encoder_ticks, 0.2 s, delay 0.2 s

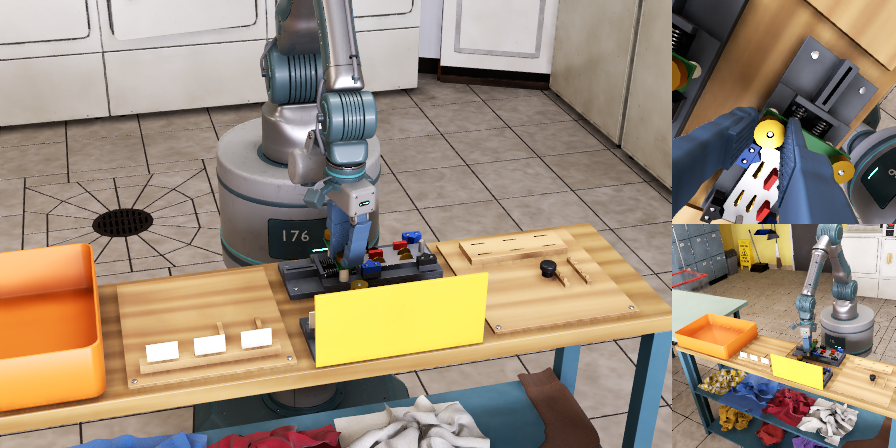R joints -6 23 117 -3 43 -107, 481 38 868, -6 -4 -100, -91 -42 7, 25. Torso joints 93. Base. Camera 1927 -116 1725, -87 9 -48, 10 99 0
1982,2306,3382,2019,2541,828,25,93,0,0,2048

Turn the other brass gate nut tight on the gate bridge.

1990,2307,3381,2083,2539,1366,0,93,0,0,2048
